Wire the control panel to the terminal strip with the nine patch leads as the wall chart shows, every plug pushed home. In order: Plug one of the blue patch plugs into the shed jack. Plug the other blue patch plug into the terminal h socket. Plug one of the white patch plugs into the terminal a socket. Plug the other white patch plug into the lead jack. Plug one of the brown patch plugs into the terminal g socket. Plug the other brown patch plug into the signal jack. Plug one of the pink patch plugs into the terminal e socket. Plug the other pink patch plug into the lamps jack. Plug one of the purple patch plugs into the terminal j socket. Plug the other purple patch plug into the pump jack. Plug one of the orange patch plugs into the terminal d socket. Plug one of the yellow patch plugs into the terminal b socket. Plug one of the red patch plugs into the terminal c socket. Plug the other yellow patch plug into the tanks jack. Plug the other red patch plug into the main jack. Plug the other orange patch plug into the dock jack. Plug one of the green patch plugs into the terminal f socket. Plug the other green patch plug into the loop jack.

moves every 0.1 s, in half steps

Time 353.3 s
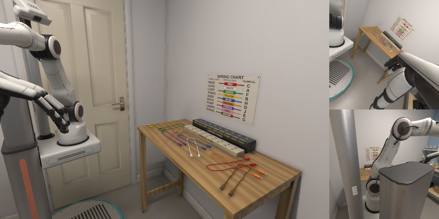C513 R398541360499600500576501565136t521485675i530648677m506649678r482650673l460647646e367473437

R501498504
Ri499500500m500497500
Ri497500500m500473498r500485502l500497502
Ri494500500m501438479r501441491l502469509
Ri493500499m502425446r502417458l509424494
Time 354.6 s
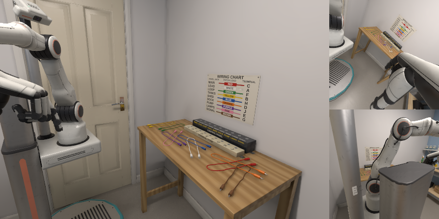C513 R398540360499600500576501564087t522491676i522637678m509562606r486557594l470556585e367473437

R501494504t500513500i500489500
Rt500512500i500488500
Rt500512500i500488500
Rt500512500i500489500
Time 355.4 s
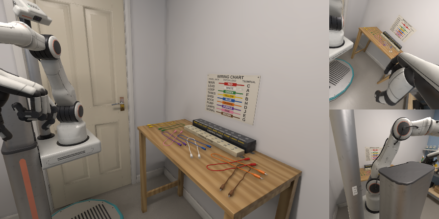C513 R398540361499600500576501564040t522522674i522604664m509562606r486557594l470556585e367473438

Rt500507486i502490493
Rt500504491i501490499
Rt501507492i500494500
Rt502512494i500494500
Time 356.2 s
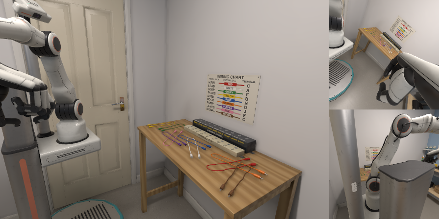C513 R398535361499600500576501564012t525542655i525588657m509561605r486557594l470556585e367468438

R501484504t500502500e500482500
Rt500504500
Rt500502499i500497499m500500499r499501499l500500499
Rt500501500i500499500m500501500r499500500l501500500
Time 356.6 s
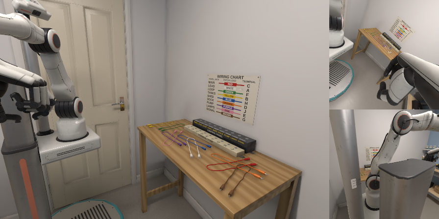C513 R398534361499600500576501565008t525545654i525587656m509561605r486557593l470556584e367466438

Rt500502499i500498499
Rt501507498i501494498m500500497r500501497l500500497
Rt500501500i500501500m500500501r500501500l500499500 B501497499
Rr500500501l500500501 B504489497
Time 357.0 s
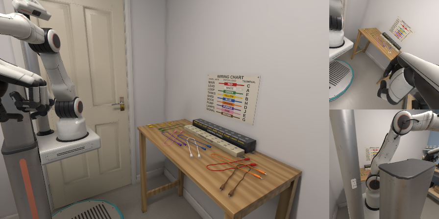C513 R398533360499600500577501564004t525548654i526585656m509562604r486557593l470555584e368466438

Rm500500502 B507480494
B510470492
B512462490
R504500499 B515456487
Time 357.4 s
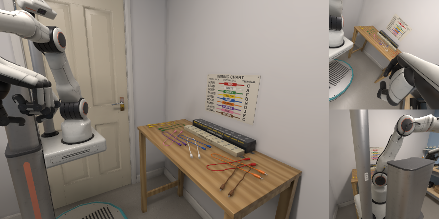C513 R408533352499600500578501562007t525546654i525587656m509562605r486557594l470556585e378466431

B517449485
B518444484
B519440483
B521437482
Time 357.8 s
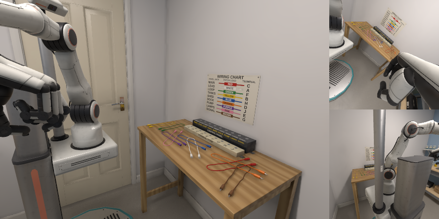C513 R425533335499600500581501558007t525546654i525587656m509562605r486557594l470556585e398466416

B521434482
B521434482
B521436482
B520439482
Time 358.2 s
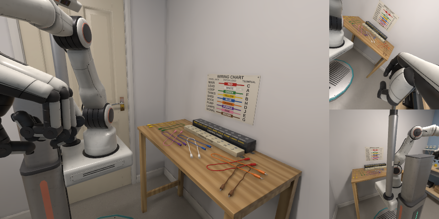C513 R443533315499600500584501554007t525546654i525587656m509562605r486557594l470556585e420466398

B519442483
B517447485
B516453487
B513461489
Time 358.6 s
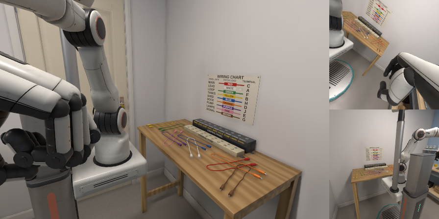C513 R456533299499600500587501550007t525546654i525587656m509562605r486557594l470556585e438466382

B511468491
B508477494
B505486496
hold
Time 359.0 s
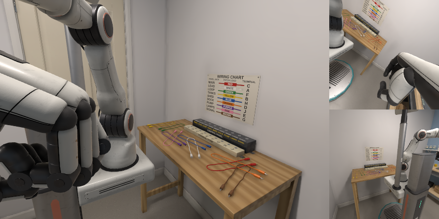C513 R462533292499600501587501548007t525546654i525587656m509562605r486557594l470556585e446466374

hold
B500500500
E509500
E533501
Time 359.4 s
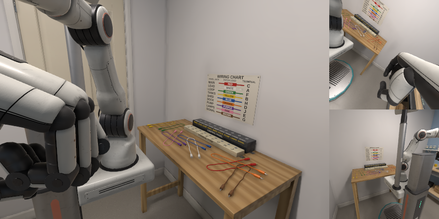C513 R461533292499600500588501548007t525546654i525587656m509562605r486557594l470556585e446466374

E566503
E598505
E622506
E633506
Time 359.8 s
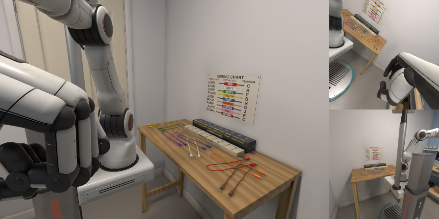C513 R461533292499600500587501548007t525546654i525587656m509562605r486557594l470556585e446466374

E628506
E609505
E578504
hold
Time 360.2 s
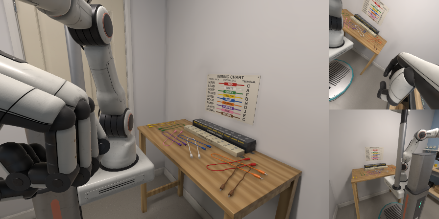C513 R461533292499600500587501548007t525546654i525587656m509562605r486557594l470556585e446466374

hold
hold
hold
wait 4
R505500503
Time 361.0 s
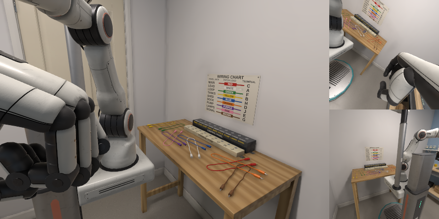C513 R461533292499600500587501548007t525546654i525587656m509562605r486557594l470556585e446466374

R510500503500498500500
R516500505
R522502506498496499500
R528504508497496498500
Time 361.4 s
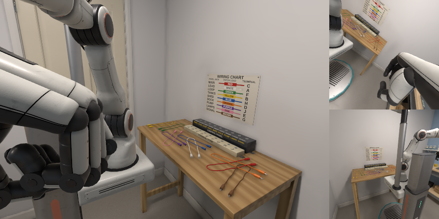C513 R464534292499600500587500550007t525546654i525587656m509562605r486557594l470556585e447466374

R535506507497496498500
R543506510497494498500
R549508511497492498500
R553508513495492497500
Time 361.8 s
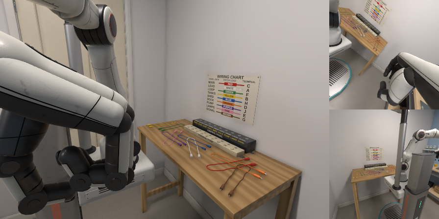C513 R473536294500600498584501554007t525546654i525587656m509562605r486557594l470556585e449465375

R559508514496492495500
R566510519496492495500
R569512521494492494500
R575512526494490494500
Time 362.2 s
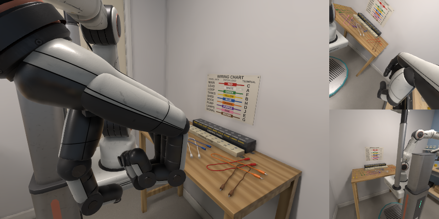C513 R487539296503600495581500559007t525546654i525587656m509562605r486557594l470556585e452465378

R579512531495490492500
R583512533493492491500
R587514538493492491500
R592514546495492490500
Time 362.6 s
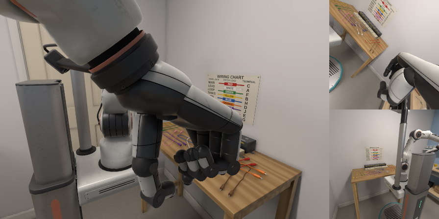C513 R505542303508599492576500565007t525546654i525587656m509562605r486557594l470556585e456463382

R593514551495492490500
R592514557495492490500
R593514563496492488500
R596514569498494487500
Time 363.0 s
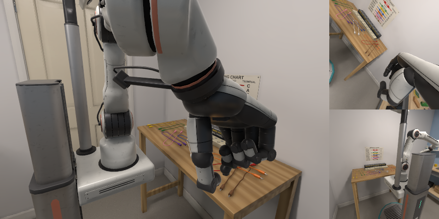C513 R526545314514598489572498569007t525546654i525587656m509562605r486557594l470556585e458462387

R595514576498496487500
R590514582498496487500
R588514590498496487500
R583516594501498487500
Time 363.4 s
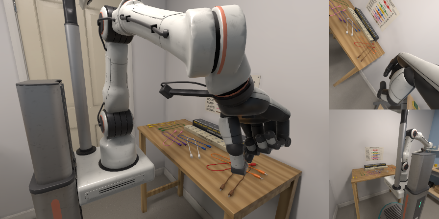C513 R547549331520597488569494572007t525546654i525587656m509562605r486557594l470556585e459461393

R577514597501498487500
R570514601503500488500
R564516606504500489500
R558518609504502489500
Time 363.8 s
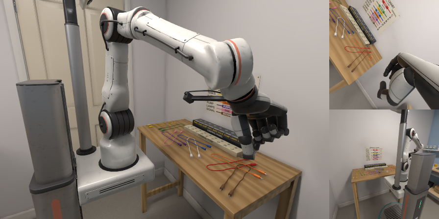C513 R563553352527596490569488572007t525546654i525587656m509562605r486557594l470556585e458460399

R550516612506502490500
R544514613508504491500
R540510613511508490500
R534506614513512489500
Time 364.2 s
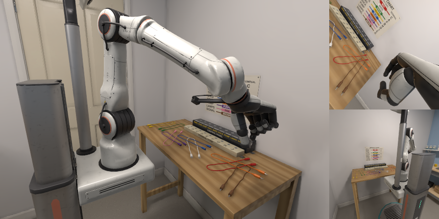C513 R574556376531595493571482568007t525546654i525587656m509562605r486557594l470556585e454460404

R526504611515512490500
R518504606516514493500
R510508604519514495500
R500510600518516497500
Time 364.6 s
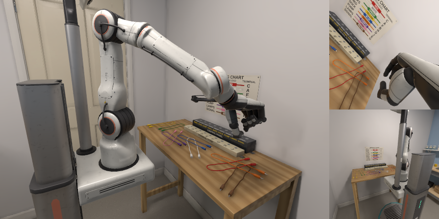C513 R579558400534594501577472558007t525546654i525587656m509562605r486557594l470556585e449459408

R493514585512514496500
R493512559495508490500
R495508527479504485500
R498500511472504485500
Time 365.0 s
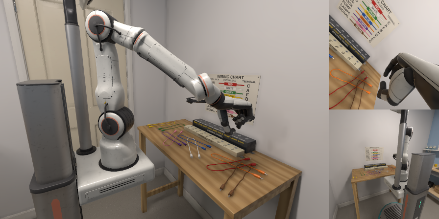C513 R579561413539592495579469553007t525546654i525587656m509562605r486557594l470556585e442460409

R499498506472504488500
R497498510476506493500
R495498513481506496500
R491498518487506499500
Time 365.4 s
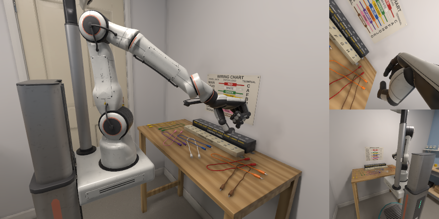C513 R579560414544587477580474554007t525546654i525587656m509562605r486557594l470556585e437460407

R489500522492506502500
R487500525493508503500
R484504527494508506500
R479506527496506507500
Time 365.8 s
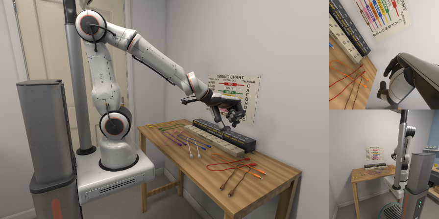C513 R576560419540586469583479551007t525546654i525587656m509562605r486557594l470556585e435461405

R477508526498504508500
R476510525498504511500
R473512526498502511500
R471512525497502510500
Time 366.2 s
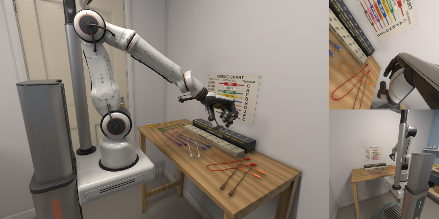C513 R571562424534588467586486549007t525546654i525587656m509562605r486557594l470556585e433461403

R472512523497502510500
R473512521498502511500
R474510520498500511500
R475510518498500511500
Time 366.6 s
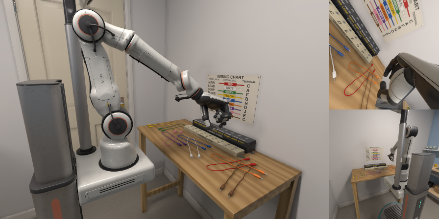C513 R564565429527589464587493548007t525546654i525587656m509562605r486557594l470556585e433461402

R476508516499500509500
R480508514499500509500
R485506510500500507500
R488504509499500506500
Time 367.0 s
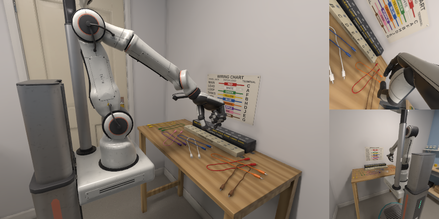C513 R560566431522590463588498548007t525546654i525587656m509562605r486557594l470556585e433461401

R490502505
R493502503501500503500
hold
hold
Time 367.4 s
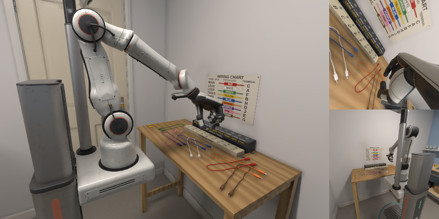C513 R558567432520591463588500548007t525546654i525587656m509562605r486557594l470556585e433461400

hold
hold
hold
R499500495
hold
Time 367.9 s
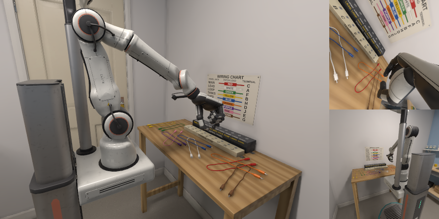C513 R558567432520591463588500548007t525546654i525587656m509562605r486557594l470556585e433461400

hold
R505496496497500498500
R531480484485502491500
R562462470473502484500
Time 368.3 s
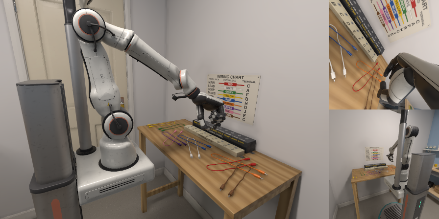C513 R561565430523588459588500547007t525546654i525587656m509562605r486557594l470556585e434461401

R581446470468504476500
R592432476467502469500
R594418491469500463500
R594410503472496457500
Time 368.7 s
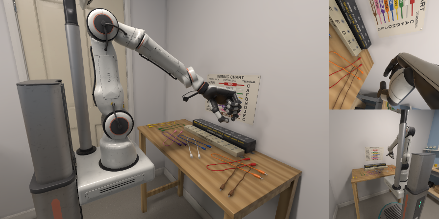C513 R580550424537571440588493546007t525546654i525587656m509562605r486557594l470556585e444460405

R587408518476494458500
R577412527483490459500
R568414538485488458500
R563412547487484460500
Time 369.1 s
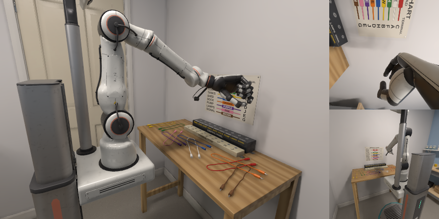C513 R599530429558548434581474553007t525546654i525587656m509562605r486557594l470556585e452460409

R556414559489482461500
R550418565492480463500
R542422574494476464500
R536422580494474464500
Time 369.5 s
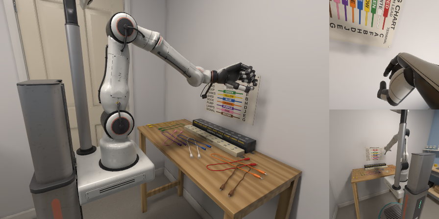C513 R611511444577526441564459565007t525546654i525587656m509562605r486557594l470556585e458460412

R526428588496470465500
R519432593496468467500
R510438597497468470500
R503444600497466470500
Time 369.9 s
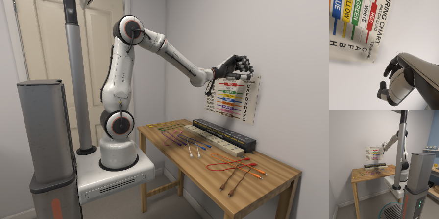C513 R616496465591505458538449577007t525546654i525587656m509562605r486557594l470556585e464461416

R494450604498462473500
R487456604498462476500
R479462604497460477500
R473468607496458479500
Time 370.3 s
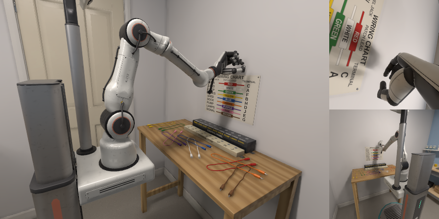C513 R615485489598488484507447584007t525546654i525587656m509562605r486557594l470556585e469462420

R465478605494458483500
R458484605493458484500
R452494604492456486500
R446500601491454488500
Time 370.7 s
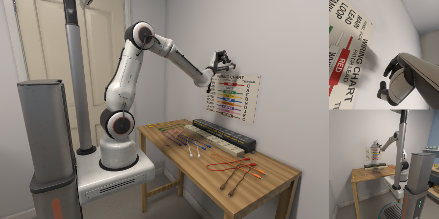C513 R606481514596477514476452584007t525546654i525587656m509562605r486557594l470556585e474464423

R441510595492454490500
R436514590491454492500
R432524585487454495500
R426530581484454495500
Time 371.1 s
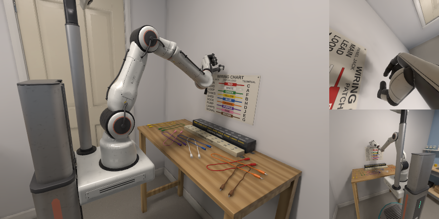C513 R592485536585474546447460575007t525546654i525587656m509562605r486557594l470556585e478466427

R423540573483456497500
R421546569482454499500
R420554559479454499500
R418560551478456501500
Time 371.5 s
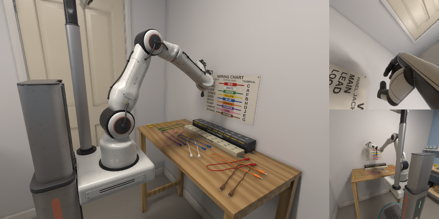C513 R575496553566481573425470559007t525546654i525587656m509562605r486557594l470556585e482469430

R419566542476458502500
R421570534473458502500
R423576524472460504500
R422582516469460505500
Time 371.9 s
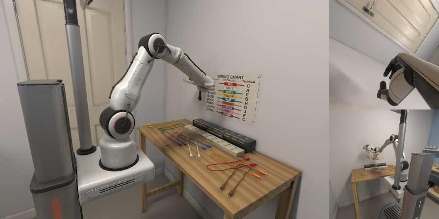C513 R557512562542498591411478540007t525546654i525587656m509562605r486557594l470556585e486472434

R426584507466462505500
R429590497463464503500
R434590486463464503500
R439592477460466504500
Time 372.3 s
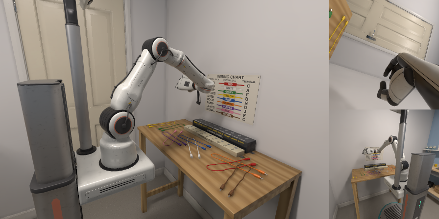C513 R540533562516523596404483521007t525546654i525587656m509562605r486557594l470556585e489475438

R447594468456468504500
R450596458454470503500
R460592450455474501500
R468588444453476500500
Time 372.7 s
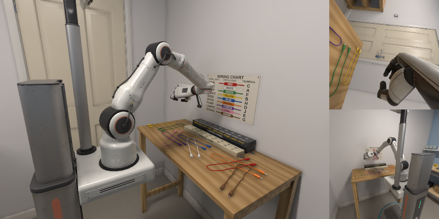C513 R529555554496553585401486505007t525546654i525587656m509562605r486557594l470556585e492478442

R475586436452476499500
R484584430451478496500
R493582423449480492500
R500576418447482491500
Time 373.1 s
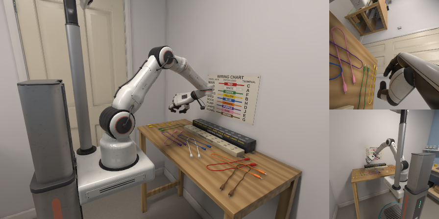C513 R525576537486580559401488493007t525546654i525587656m509562605r486557594l470556585e495482446

R509568415446484489500
R520562409445486486500
R530556408447488484500
R537548408446488481500
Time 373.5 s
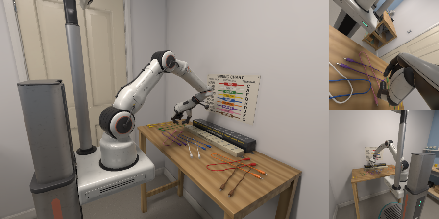C513 R530591516490597523401493486007t525546654i525587656m509562605r486557594l470556585e498487450

R544540407445490479500
R550532409447492475500
R560522412448492471500
R565518415449492469500
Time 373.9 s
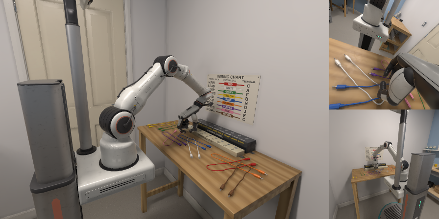C513 R542598495507598484402503481007t525546654i525587656m509562605r486557594l470556585e500492454

R563516426455492470500
R556518438463494476500
R536524456477496484500
R518532474
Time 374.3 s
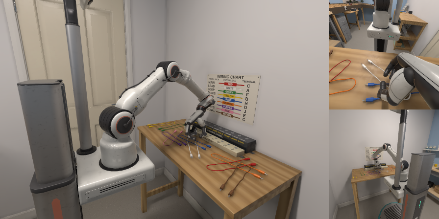C513 R555602480523588459404513475007t525546654i525587656m509562605r486557594l470556585e503498457

R507522488498498496500
hold
R498498499
hold
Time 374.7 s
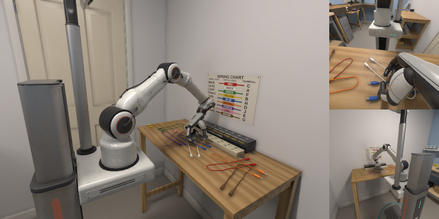C513 R556605479525587458405514474007t525546654i525587656m509562605r486557594l470556585e504499458

hold
hold
R500500496
R502502492501496498500
R504502489501494498500
